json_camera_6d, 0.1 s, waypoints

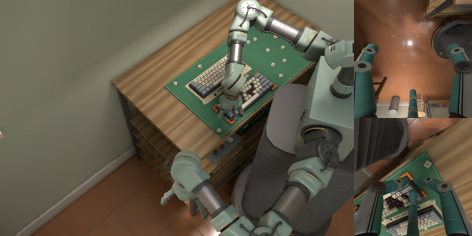R 224 -12 1539, 4 53 84, -91 -32 25, 22, tips 0 -20 145, 16 9 145, -16 9 145. L 36 265 1186, 4 54 84, 33 -80 50, 142, tips 0 82 147, 71 -41 147, -71 -41 147. Base. Camera 1386, -4 -54 -84
{"right": {"position": [0.224, -0.012, 1.539], "rotation": [-0.404, 0.782, -0.475, -0.914, -0.320, 0.251], "gripper": 0.022, "thumb": [0.000, -0.020, 0.145], "index": [0.016, 0.009, 0.145], "middle": [-0.016, 0.009, 0.145]}, "left": {"position": [0.036, 0.265, 1.186], "rotation": [-0.941, -0.263, 0.211, 0.335, -0.800, 0.497], "gripper": 0.142, "thumb": [0.000, 0.082, 0.147], "index": [0.071, -0.041, 0.147], "middle": [-0.071, -0.041, 0.147]}, "base": [0.000, 0.000, 0.000]}

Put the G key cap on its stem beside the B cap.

{"right": {"position": [0.202, 0.033, 1.554], "rotation": [-0.429, 0.770, -0.472, -0.902, -0.343, 0.261], "gripper": 0.029, "thumb": [0.000, -0.023, 0.146], "index": [0.020, 0.011, 0.147], "middle": [-0.020, 0.012, 0.147]}, "left": {"position": [0.035, 0.264, 1.186], "rotation": [-0.941, -0.264, 0.210, 0.335, -0.800, 0.498], "gripper": 0.142, "thumb": [0.000, 0.082, 0.147], "index": [0.071, -0.041, 0.147], "middle": [-0.071, -0.041, 0.147]}, "base": [0.000, 0.000, 0.000]}
